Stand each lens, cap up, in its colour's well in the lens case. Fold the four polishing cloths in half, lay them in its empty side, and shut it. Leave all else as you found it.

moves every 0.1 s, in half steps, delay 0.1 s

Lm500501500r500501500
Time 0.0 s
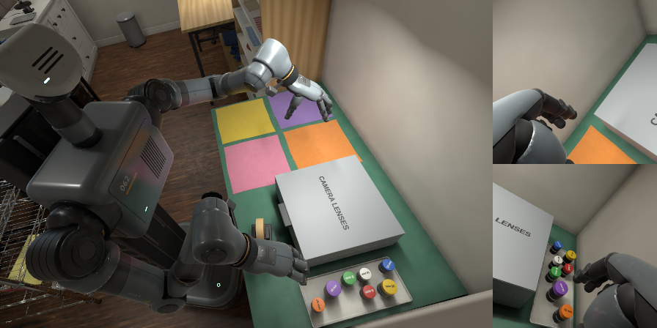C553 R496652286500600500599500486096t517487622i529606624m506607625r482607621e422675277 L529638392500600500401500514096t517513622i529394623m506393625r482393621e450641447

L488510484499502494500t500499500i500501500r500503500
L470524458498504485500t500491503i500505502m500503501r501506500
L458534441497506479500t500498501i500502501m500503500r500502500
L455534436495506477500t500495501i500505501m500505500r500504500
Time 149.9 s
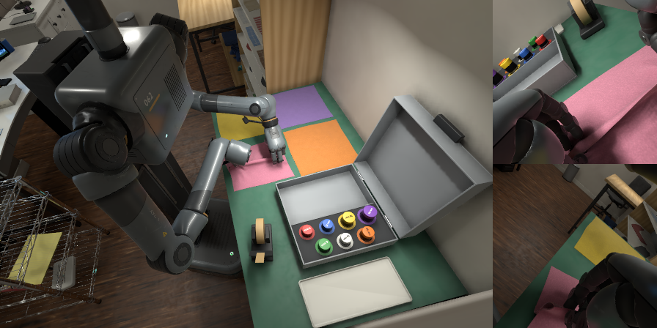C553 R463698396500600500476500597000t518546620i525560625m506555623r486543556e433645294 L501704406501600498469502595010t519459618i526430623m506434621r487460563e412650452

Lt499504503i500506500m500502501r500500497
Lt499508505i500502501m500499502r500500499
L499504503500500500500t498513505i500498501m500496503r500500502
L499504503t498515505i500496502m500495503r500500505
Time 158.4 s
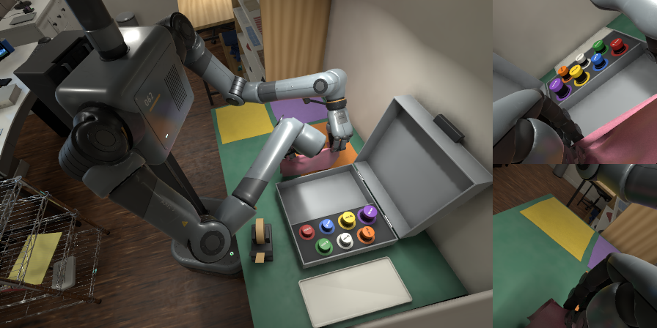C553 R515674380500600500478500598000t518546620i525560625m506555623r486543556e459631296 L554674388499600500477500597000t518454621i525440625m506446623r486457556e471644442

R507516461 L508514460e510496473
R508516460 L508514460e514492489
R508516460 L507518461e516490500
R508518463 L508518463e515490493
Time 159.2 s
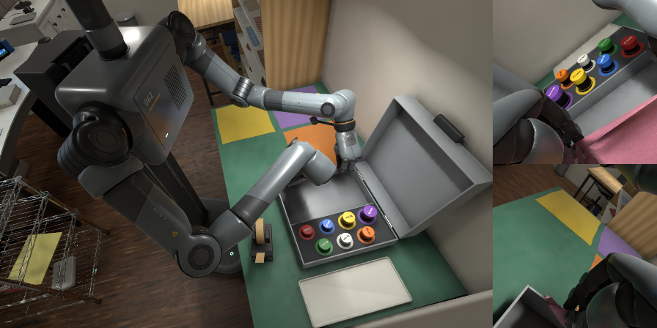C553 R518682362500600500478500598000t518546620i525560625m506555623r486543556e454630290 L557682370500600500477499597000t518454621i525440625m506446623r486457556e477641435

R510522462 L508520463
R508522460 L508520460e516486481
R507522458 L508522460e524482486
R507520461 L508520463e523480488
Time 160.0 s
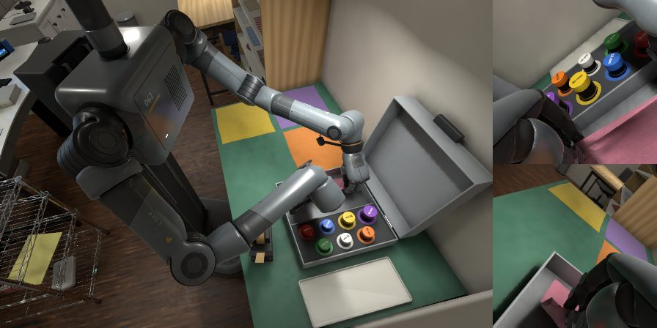C553 R521689348500600500478500598000t518546620i525560625m506555623r486543556e452629286 L561689356500600501477499597000t518454621i525440625m506446623r486457556e484635429

hold
hold
hold
hold
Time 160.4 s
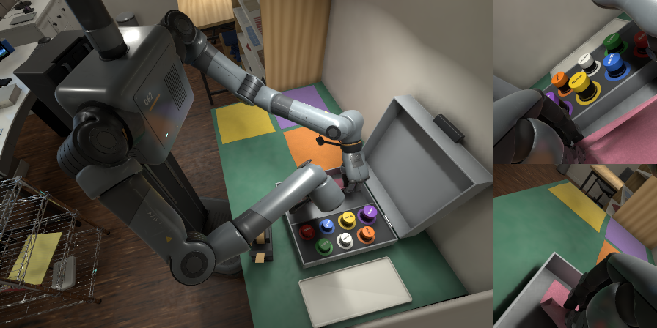C553 R521689348500600500478500598000t518546620i525560625m506555623r486543556e452629286 L561689356500600500477500597000t518454621i525440625m506446623r486457556e484635430

hold
R500506493 L500506493
R501512486 L500512484e509492495
R500516481 L500514481e512490497
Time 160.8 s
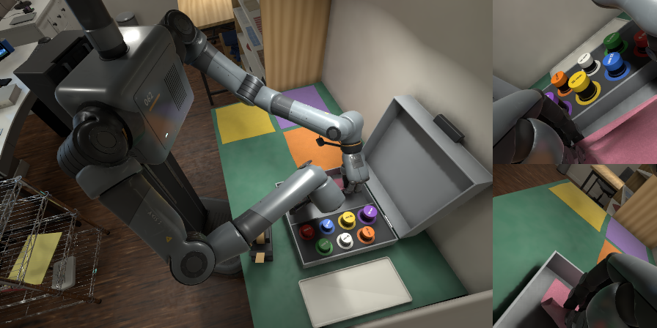C553 R521690347500600500478500598000t518546620i525560625m506555623r486543556e452629286 L560690355500600500477500597000t518454621i525440625m506446623r486457556e484635429

R500514481 L501512483e511490496
R500514484 L500514484e509490492
R499514487 L500512484e509490492
R499514487 L498512485e506492491
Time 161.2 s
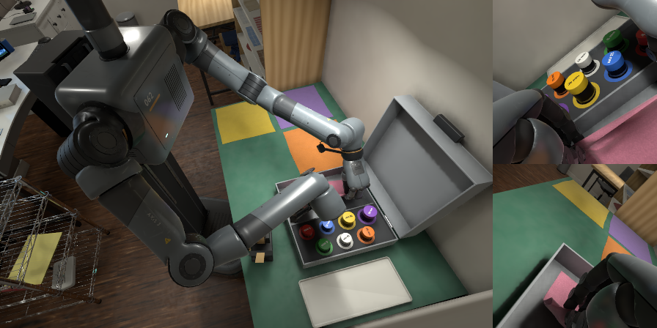C553 R521693344500600500478500598000t518546620i525560625m506555623r486543556e451630286 L561693352500600500477500597000t518454621i525440625m506446623r486457556e487633428

R500512484 L499512487e506494491
hold
R499502498
L500500500
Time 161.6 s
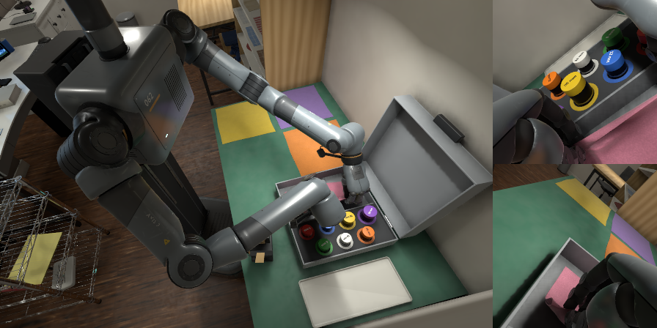C553 R521695341500600500478500598000t518546620i525560625m506555623r486543556e451630285 L560695349500600500477500597000t518454621i525440625m506446623r486457556e488631426

hold
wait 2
Rt503520490i499484494m500490495r500500501 Lt502479489i499517493m500510494r500500501
Rt501506497i499492497m500497498r500499505 Lt500493497i499509497m500502498r500501505
Rt499490502i500501499m500506501 Lt499510502i500500499m500493501r500503507
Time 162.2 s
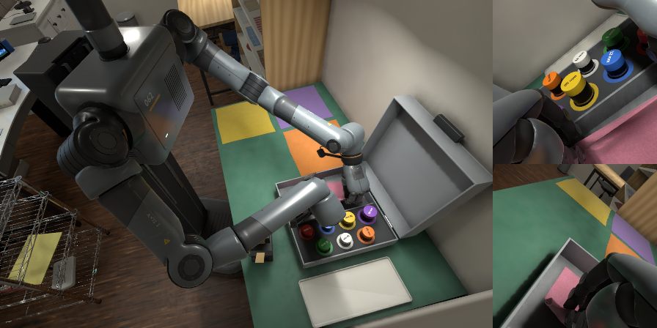C553 R521695341500600500478500598000t518546620i525560625m506555623r486543557e451630285 L561695349500600500477500597000t518454621i525440625m506446623r486457557e488631426

Rt499484503i500504500m500509501r500497507 Lt499516503i500496500m500490502r500501506
Rt499482503i501506500m500510501r500498507 Lt498518503m500490502r500500506
Rt499489502i500505501m500506501r500499505 Lt499511502m500494501r500500504
Rt500496500i500502500m500501500r500500503 Lt500504500m500498500
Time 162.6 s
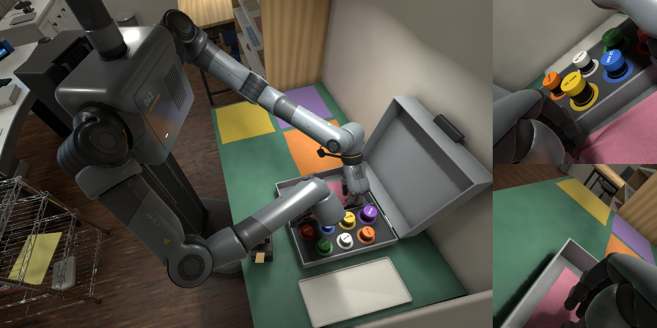C553 R521695341500600500478500598017t517531623i525564624m506564624r487540565e451630285 L560695349500600500477500597017t517469624i525437625m506436625r487459565e488631426

Rm500499500
Rt500501500m500499500 Lt500499500m500501500
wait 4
R500478500t500499500i500501500m500501500 L501478502t500501500i500499500m500499500
R499458503t500498500i500502500m500502500 L499458503t500502500i500498500m500498500
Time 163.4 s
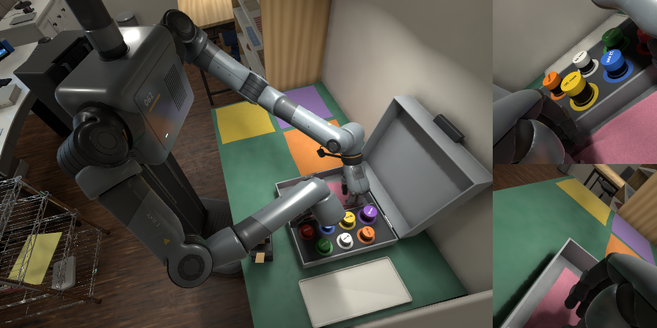C553 R521695341500600500478500598018t517530624i525564624m506564624r487540567e451630285 L560695349500600500477500597018t517470624i525436625m506436625r487460566e488631426

R499450505 L497450507
R499450510t500497500i500503500m500503500 L497450511t500502500m500498500
R500448516t500497500m500503500 L500446516t500503500i500497500m500497500
R498448524t500497500i500502500 L500448523t500502500i500498500m500498500
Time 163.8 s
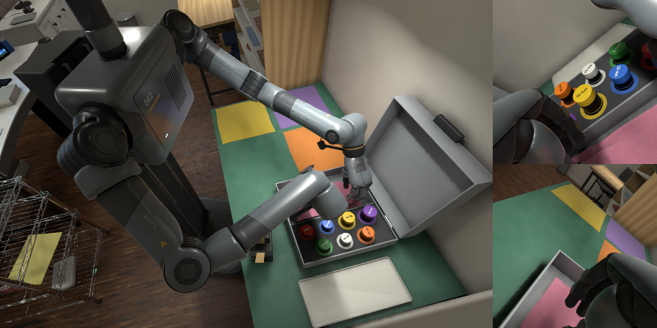C553 R521685342500600500478500598022t517528624i525566624m506566624r487540567e451628283 L560685351500600500477500597022t517472624i525434625m506434625r487460566e488631430

R499448533t500496500i500504500m500504500 L499450533t500505500i500495500m500496500
R499450540i500503500m500502500 L499452540t500501500i500499500m500499500
R498458548t500496500i500504500m500504500 L498458548t500505500i500495500m500495500
R498464555m500502500 L500462554t500501500i500499500m500499500
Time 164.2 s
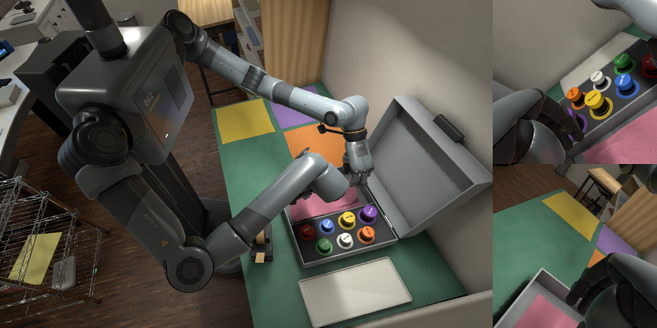C553 R521675348500600500478500598029t517524624i526570624m506570624r487540567e453626283 L560675356500600500477500597028t517476624i526431625m506431625r487460566e489631438

R499470561t500496500i500504500m500504500 L498470559t500505500i500495500m500495500
R502472564i500502500m500502500 L500474563t500501500i500499500m500499500
R500476566t500496500i500504500m500504500 L502476564t500506500i500495500m500495500
R500476566i500502500 L502476564t500501500i500499500m500499500
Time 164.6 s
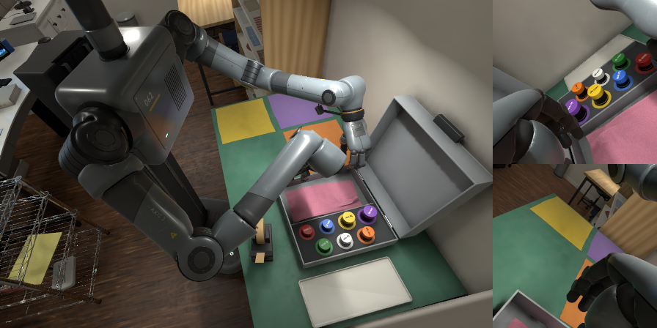C553 R521668360500600500478500598037t517520624i526574624m506573624r487540567e458625288 L560668369500600500477500597035t517479624i526427625m506427625r487460566e487631447

R502478564t500496500i500503500m500504500 L502478564t500505500i500496500m500496500
R503480563t500498500m500502500 L503480563500502500500t500501500i500499500m500499500
R505484562t500497500i500503500m500502500 L505484562t500504500i500496500m500496500
R507486561m500502500 L506486564t500501500i500499500m500499500
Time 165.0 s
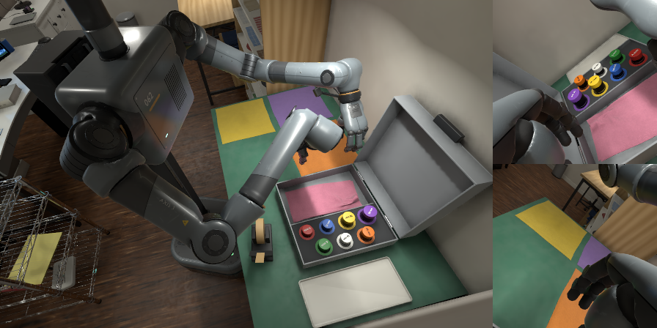C553 R521662377500600500478500598045t516516624i526577624m506578625r487540567e464625296 L561662385501600500477500597043t516483624i526424625m506424625r487460566e485630456

R507486561t500498500i500502500m500502500 L508486563t500503500i500497500m500497500
R508488563 L509488562
R512492563i500501500 L511492561
R517494562 L516494561
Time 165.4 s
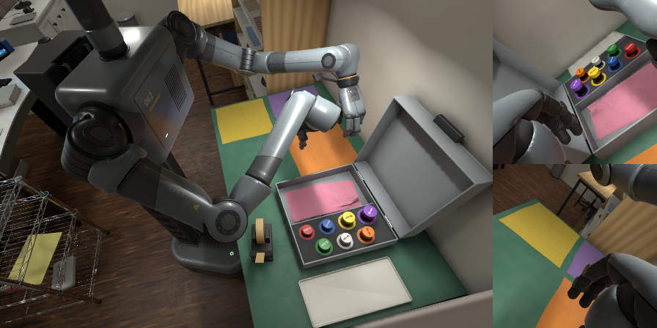C553 R523659391500600500478500598049t516514624i526579624m506580625r487540567e470623306 L562659399500600500478500598048t516485624i526421625m506421625r487460566e483628463

R519496563 L520498560
R519500563502502499500 L521500562501502502500
R519500563 L521498562
R519498559 L520498556500502500500
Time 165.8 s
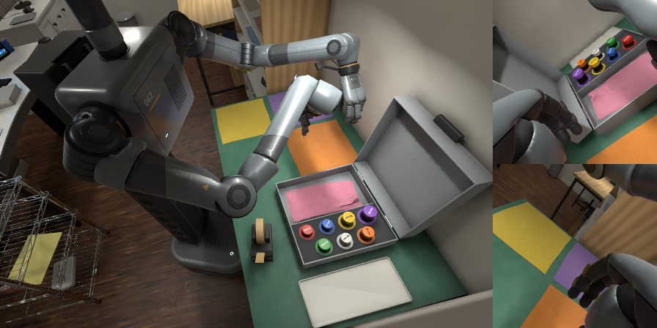C553 R527658403499600500478500598049t516514624i527580624m506580625r487540567e475619318 L566659411500600500478500598049t516486624i527420625m506420625r487460566e483625467

R512498535 L512498535
R503500510
R501500497 L499500498
hold
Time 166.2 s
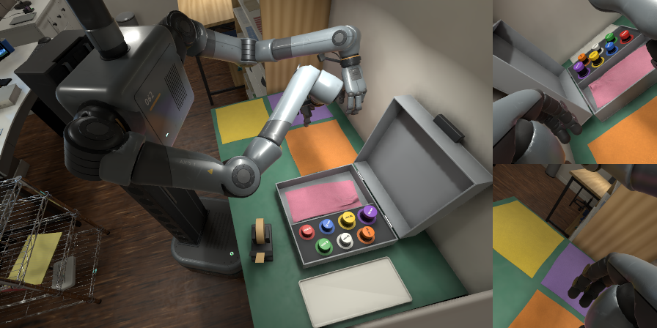C553 R530658413500600500479500598049t516514624i527580624m506580625r487540567e478616326 L569658421500600500479500598049t516486624i527420625m506420625r487460566e483623469

hold
hold
R500504500 L500504500
R500512500e502512499 L499512498e499512503
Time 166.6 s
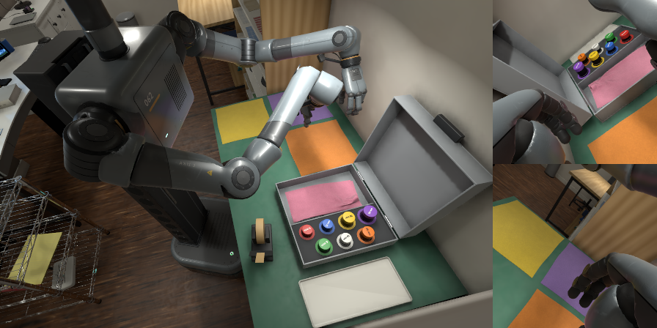C553 R530658413500600500479500598049t516514624i527580624m506580625r487540567e478617326 L569658420500600500479500598049t516486624i527420625m506420625r487460566e483623469

R499526498e502526499 L499526498e499528503
R500540500e500538500 L500540500e500540500
R500550500e498544501 L501550502e499544498
R500550500e498544501 L500552500e499544498
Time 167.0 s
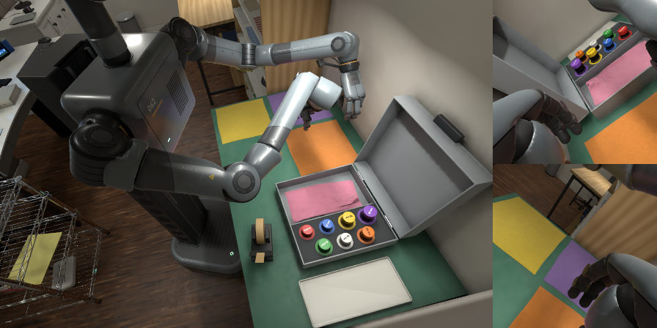C553 R530663413500600500479500598049t516514624i527580624m506580625r487540567e478622326 L569663420500600500479500598049t516486624i527420625m506420625r487460566e483628469

R500544500e498542501 L500544500e500542500
R500538500e500540500 L500538500e500540500
R500538500e500540500 L500536500e500540500
R500540500e500542500 L499540498e498542501
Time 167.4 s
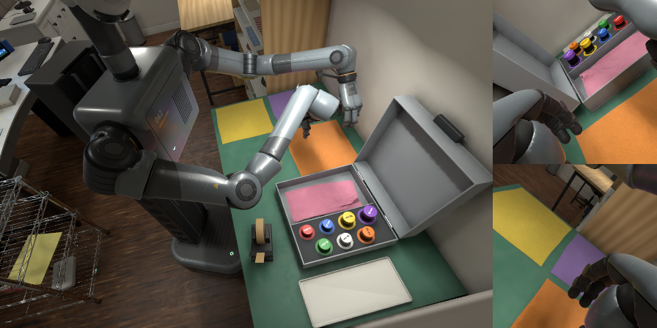C553 R530675413500600500479500598049t516514624i527580624m506580625r487540567e477631326 L569675420500600500479500598049t516486624i527420625m506420625r487460566e483638469

R498542501e500544500 L500542500e498542501
R498540501e500542500 L500542500e500542500
R500542500e500542500 L500542500e500542500
R499540498e500542500 L500540500e500542500
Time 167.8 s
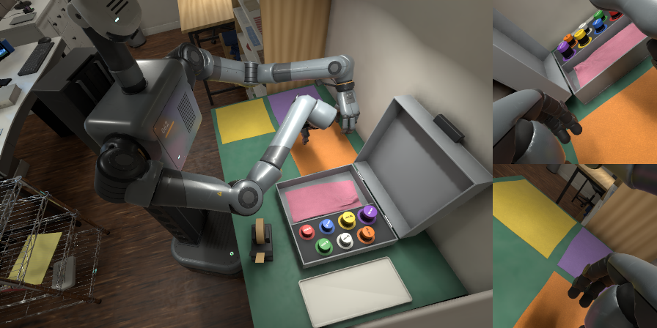C553 R530684413500600500479500598049t516514624i527580624m506580625r487540567e477641326 L569684420500600500479500598049t516486624i527420625m506420625r487460566e483647469

R499532498e502538499 L500532500e501538502
R500520500e503528498 L499518498e501528502
R500506500
hold
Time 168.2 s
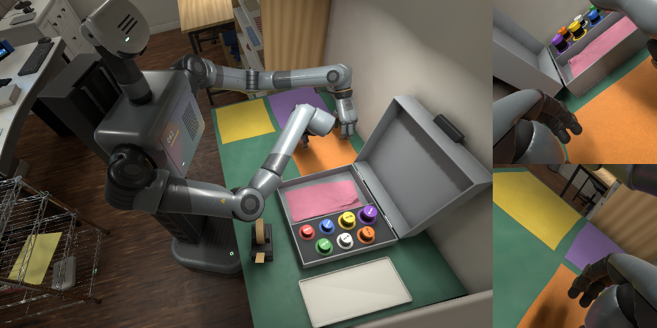C553 R530691413500600500479500598049t516514624i527580624m506580625r487540567e478649326 L569691420500600500479500598049t516486624i527420625m506420625r487460566e484655469

L498500501
hold
hold
R501518502t500498500i500502500m500502500 L501518502t500502500i500498500m500498500
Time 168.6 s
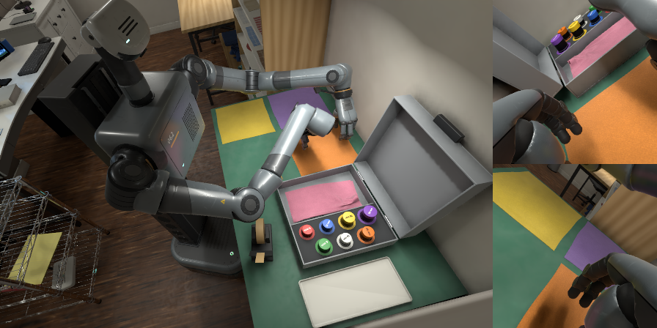C553 R530691413500600500479500598049t516514624i527580624m506580625r487540567e478649325 L569691420500600500479500598049t516486624i527420625m506420625r487460566e483655469

R501534502t500497500m500503500 L501534502497500499500
R504542502i500503500 L502540503t500503500i500497500m500497500
R504540502 L502538503499500498500
R501534502502500499500 L501534502
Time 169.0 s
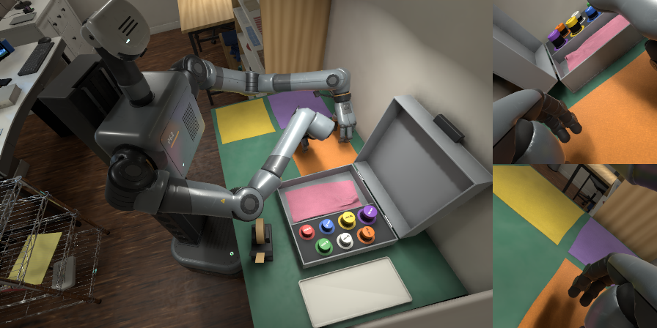C553 R530697413500600500479500598054t516512624i527582624m506582625r487540567e477650327 L570697421500600499479501598053t516488624i527419625m506418625r487460566e483657468

R500528500 L498528501
R499518498 L499518498
R499510498 L500512500
R498508501 L500508500
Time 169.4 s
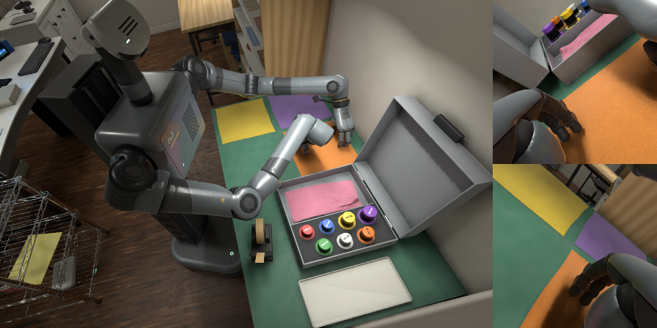C553 R530703413500600501479499598055t516511624i527583624m506583625r487540567e476652328 L570703421501600499479501598055t516489624i527417625m506417625r487460566e482658467

R498508501 L500508500
Rt501500500
Rt501500500m500501500
Lt501501500
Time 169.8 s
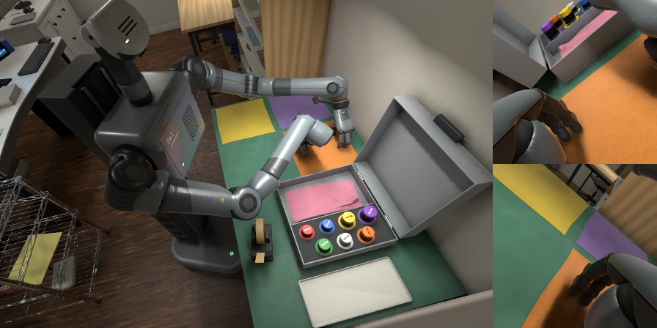C553 R530704414501600501479499598056t516511623i527583624m506582624r487540567e475652328 L570704421501600499479501598055t516489624i527417625m506417625r487460566e482659467

hold
Rm500502500
L500506500
Rt502500501m500502501 L500508500i500500499
hold
Li500499499
Li500499500
Lm500499500
Rt502499500
R500508500 Lt501501499
Rt502501500i500498500m500499500 L499508503498500501500t501498500i500502501m500501500
Rt501504499m500498499 Lt501494500i500504501m500503500
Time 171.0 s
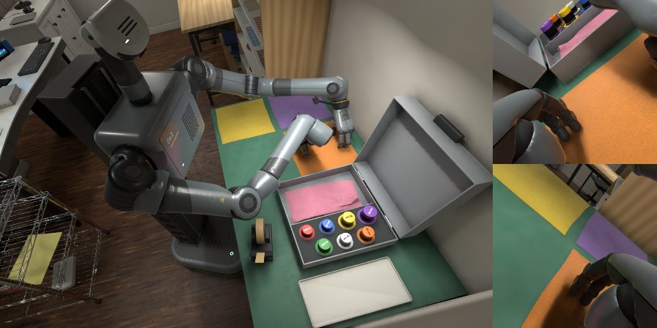C553 R530704414501600501479499598056t516510624i527583624m506583625r487540567e475652329 L570704421501600499479501598056t516490623i527417624m506417624r487460566e482659467

Rt501513499i499493500m500494499r500500498 Lt501486499i499507500m500507499r500500497
Rt502525496i499488499m500488497r500500497 Lt502476497i499512499m500511498
R500508500t503534493i499483498m500484497 Lt503467493i499517497m500515496r500500497
Rt503533492i499484497m500485497r500500497 Lt502473493i499517497m500513497r500500497
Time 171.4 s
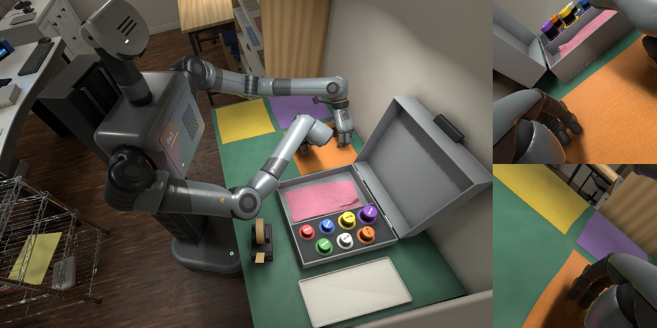C553 R530704413501600501479499598046t516515623i526578624m506577623r487540565e475652328 L570704421501600499479502598042t517481623i527421625m506424624r487459564e482659467

R502508499501500502500t502516496i499487498m500490499r500500497 Lt501489497i499514498m500508499r500500497
R502506496t498479505i500506501m500508503r500500503 Lt499503502i499507499m500503501
Rt498476507i501508503m500510504 L501506502500500500500t499508504i500503500r500500498
Ri501510502 Lt499510504i500500501m500498502r500500501
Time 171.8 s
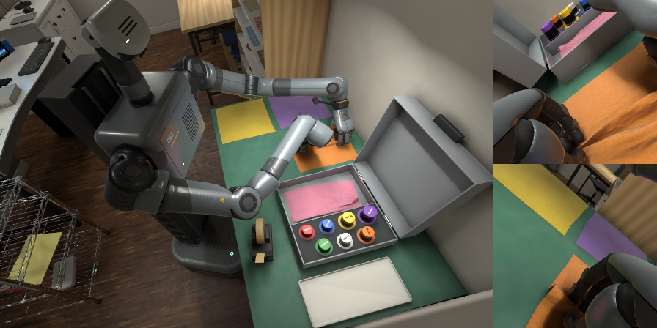C553 R530704414500600502479498598017t518534621i525567623m506568623r487540564e475652329 L570705421501600498479502598008t518460619i525434623m506436622r487459561e482659467

Rt499491502i501506502m500501501 Lt499512503i500497501m500495502r500500504
Rt499492501 Lt499514503i500495502m500493502r500500506
Rt499496501i500499500m500498500 Lt499510502i500497501m500497501r500500505
Ri500498500m500498500 Lt499510502i500497501m500498501
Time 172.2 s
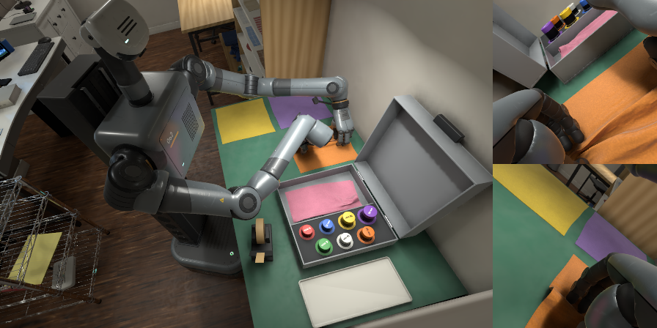C553 R530704414500600502479498598029t517526623i526572625m506571625r487540567e475652329 L570704421501600498479503598020t518469622i525433624m506431624r487460565e482659467

R501508497501500502500t500503500i500497499 Lt499505502i500500501m500502501
Rt501512497i499493498m500495498r500501498 L499508503498500501500t499501501m500501500
Rt502522494i499488497m500490497r500500497 Lt500494499i500503499m500503499r500500498
Rt503530489i499485496m500486495 Lt501485496i499507498m500507497r500500497
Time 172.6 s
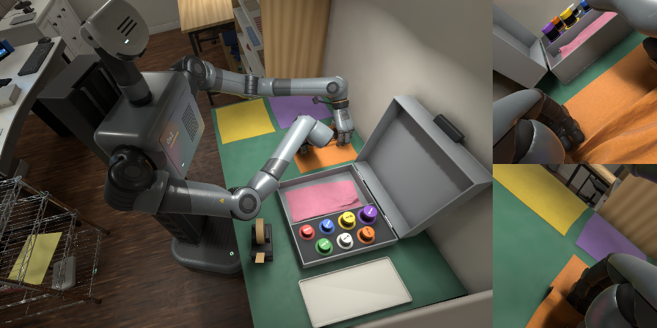C553 R530704413500600502479498598022t517529622i525567624m506567624r487541566e475652328 L569704421501600497479503598021t517470623i525433625m506432625r487460567e482659467

Rt503525490i499488497m500488496r500500497 Lt502478492i499511496m500510496
R502504499t502515494i499489497m500491497r500500497 Lt503473489i499512496m500512495r500500497
R501504497503500501500 Lt502480492i499511497m500509497r500500497
Rt502513494i499489497m500493498r500500497 L501506502499500498500i499511497m500507498
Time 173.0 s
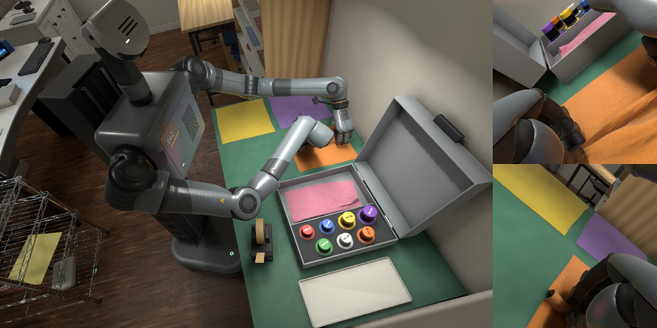C553 R530704414499600503479497598000t518547618i525560623m506557621r487540562e475653328 L569705421501600497479503598000t518454618i525440622m506442620r487460563e482659467

Rt502514493i499487496m500492497 L501506502497500499500t502485493m500506498r500500497
R502506499t502514494r500501497 Lt502483492i499513496m500507498
R502506499501500502500t502515493i499487496m500492497 Li499514496r500500497
Rt502517492i499486495m500491496r500501498 L502508499500500500500t502482491i499515495m500507497r500499497
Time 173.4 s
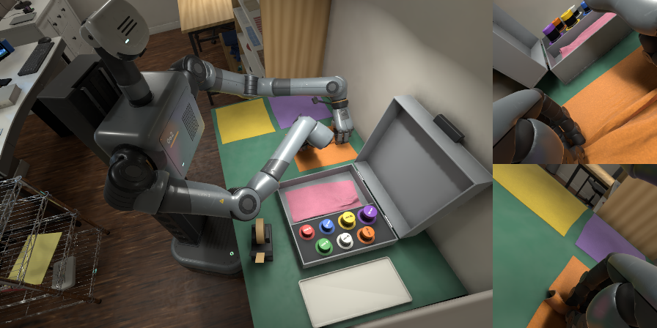C553 R530704414499600504479496598000t518546618i525559623m506556622r487541559e475653328 L569705421501600495479505598000t518453619i525439623m506444621r487459560e481659467

Ri499485495r500501498 L502508499497500499500i499515495m500508497
R502508499500500500500t502517492i499486495m500491496 Lt502482491m500507497
Rt502516493r500501499 Lt502483492i499514495r500499499
Rt502515494i499487496m500492497 L502508499t502484493m500506497
Rt502514494i499488496 Lt501485494i499513496m500505498r500499499
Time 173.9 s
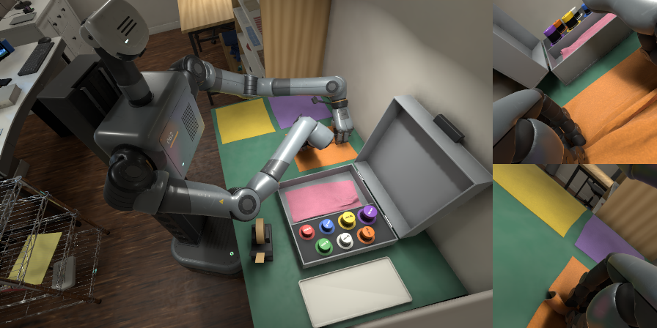C553 R530704414499600505479495598000t518546619i525559624m506556622r486542556e475653328 L569704421502600494480506598000t518454619i525440624m506446622r487458557e481659467

Rt502513495m500493497 Lt501486494i499512496
Rt502512495i499489496 Lt501487495m500504498
Rt502513495i499488496 Lt501485493i499514495m500506497
R502506499t503520491i499484494m500489495 L502508499t502479490i499517494m500508496
R502504499t503521489m500489494 L502504499t502479489m500509496
R502498499t503521489i499483493m500488494 L502498499m500509495
R500490500t503521489 L502490499503500501500t503478488i499518493
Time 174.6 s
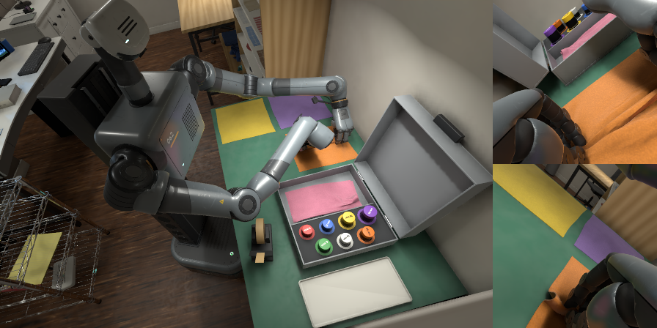C553 R530704414499600505479495598000t518546620i525559625m506556623r486543556e475653328 L569704421501600494480506598000t518454620i525440625m506446622r486457556e481659467

R500478500497500499500 L502476499m500509495
R500468500i499482493 L499466498504500500500
R500464500496500498500t503522489 L499464498505500501500t503477488
R497464499495500499500 L499464498
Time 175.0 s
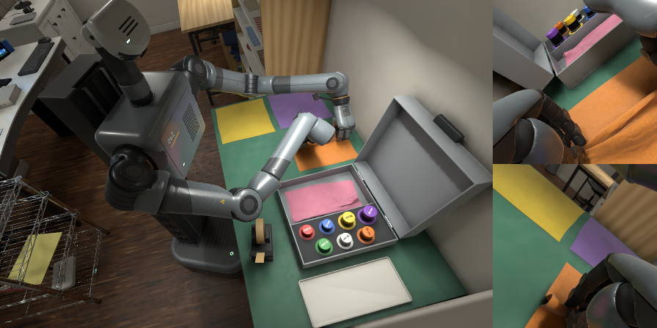C553 R530699414499600503479497598000t517546620i525559625m506555623r486543556e476652327 L570699421501600497480503598000t518454620i525440625m506447622r486457556e482658468

R496458498m500488494 L496460498503500501500i498519493
R492452495m500487493 L492452495m500509496
R490448495498500501500i498481492 L491446494
R490448495t504522488 L490446492i498520492m500509495
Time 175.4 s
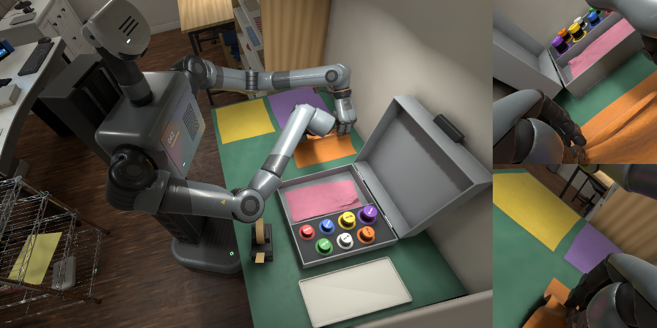C553 R529689413500600501479499598000t517547620i525559625m506556623r486543556e477650325 L569689420501600499480501598000t518453621i525440625m506448622r486457556e483656469

R490450495 L490448492501500502500t503476487
R491450494e513474478 L491448494
R491450494497500499500e518462475 L491448494
R491452494e513470483 L491452494502500499500
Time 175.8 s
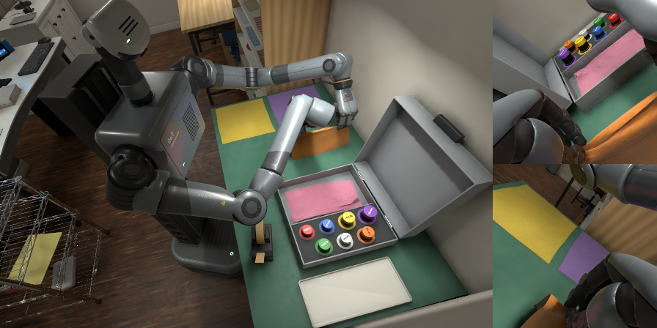C553 R527677411500600500479500598000t517547620i525559625m506556623r486543556e479646322 L566677419500600499479501598000t518453621i525440625m506449622r486457556e484653471

R493472497e505488492 L495470496
R497490499e501496497
L500500500
L500502500
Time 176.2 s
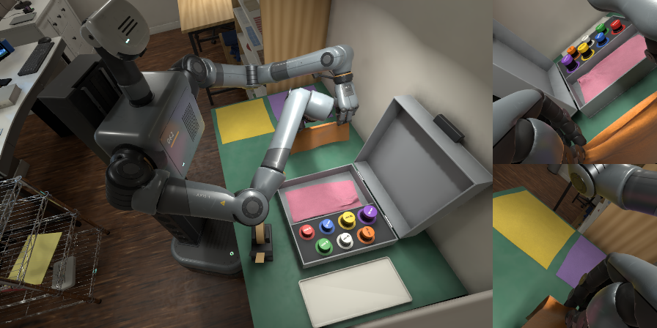C553 R526672411500600499479501598000t517547620i525559625m506556623r486543556e481642320 L566672418501600500479500598000t518453621i525440625m506449622r486457556e485651472

hold
hold
hold
hold
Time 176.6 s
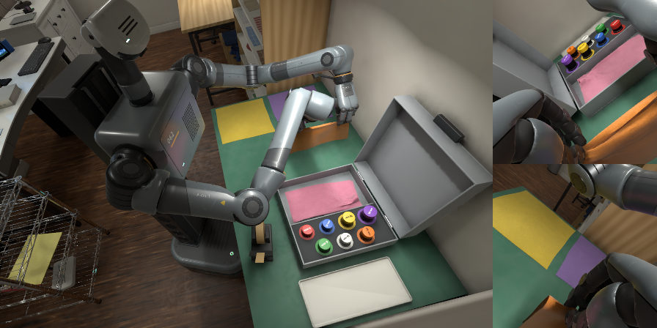C553 R526672411500600499479501598000t517547620i525559625m506556623r486543556e481641320 L566672418501600500480500598000t518453621i525440625m506449622r486457556e485651472

hold
hold
hold
hold
